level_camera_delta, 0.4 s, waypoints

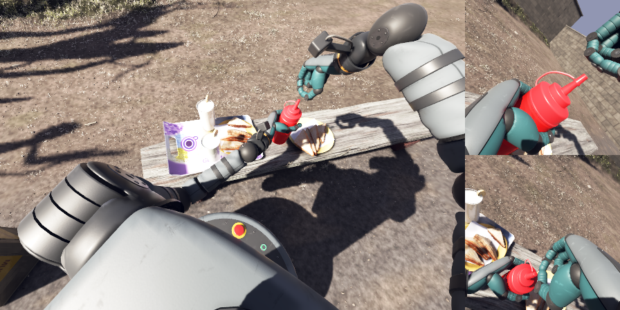R 201 301 379, -7 100 -2, -15 1 99, 0, tips 17 39 106, 20 50 108, 7 45 66, -10 42 59, -22 41 53. L 225 410 388, 98 10 16, 16 5 -99, 23, tips 17 -23 122, 20 -65 124, 5 -58 124, -12 -65 121, -27 -81 109. Camera 786, 0 86 51, 100 0 0

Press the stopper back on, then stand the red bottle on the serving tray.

R530456466500511516500t501503499i500498499m500500500r500500500l500500500 L473480509500494501485t501468490i500522493m500506497r500505499l500501500
